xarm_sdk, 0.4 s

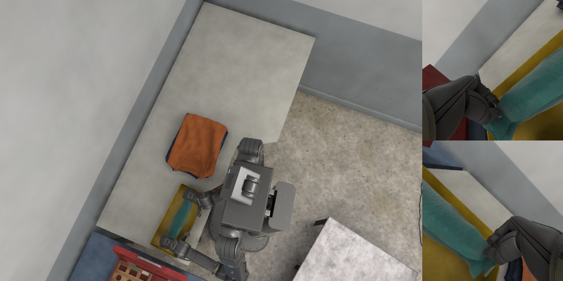R 337 21 894, 7 -1 -100, 98 -17 7, 4, tips 14 27 104, 19 44 106, 4 44 106, -10 39 103, -24 40 91. L 390 262 894, 8 4 -100, -99 15 -7, 5, tips 13 -26 105, 19 -44 106, 3 -45 108, -12 -40 103, -23 -40 92. Base. Camera 108 205 2825, 9 -27 -96, -97 -24 -3
right.set_servo_cartesian([337.1, 20.9, 894.0, 175.8, 0.1, 80.2])
right.set_gripper_position(42)
right.move_thumb(13.9, 27.3, 104.4)
right.move_index(18.8, 43.8, 106.1)
right.move_middle(4.5, 43.9, 106.2)
right.move_ring(-10.4, 39.3, 102.6)
right.move_little(-23.7, 40.0, 91.3)
left.set_servo_cartesian([390.1, 261.5, 893.9, -175.8, 2.9, -98.7])
left.set_gripper_position(55)
left.move_thumb(12.7, -26.4, 104.5)
left.move_index(18.8, -44.0, 106.1)
left.move_middle(2.8, -44.5, 107.5)
left.move_ring(-11.7, -40.4, 103.0)
left.move_little(-23.2, -39.6, 91.9)
base.move(0.0, 0.0, 0.0)

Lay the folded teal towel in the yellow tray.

right.set_servo_cartesian([337.3, 20.5, 864.3, 178.7, 0.2, 80.0])
right.set_gripper_position(3)
right.move_thumb(19.0, 68.1, 79.8)
right.move_index(13.9, 16.3, 90.2)
right.move_middle(4.1, 29.9, 98.2)
right.move_ring(-10.1, 38.0, 102.0)
right.move_little(-23.5, 40.7, 91.3)
left.set_servo_cartesian([390.1, 261.3, 864.5, -178.8, 3.0, -98.9])
left.set_gripper_position(0)
left.move_thumb(18.4, -68.9, 79.4)
left.move_index(13.7, -16.0, 90.1)
left.move_middle(4.6, -28.5, 98.3)
left.move_ring(-10.9, -38.1, 101.9)
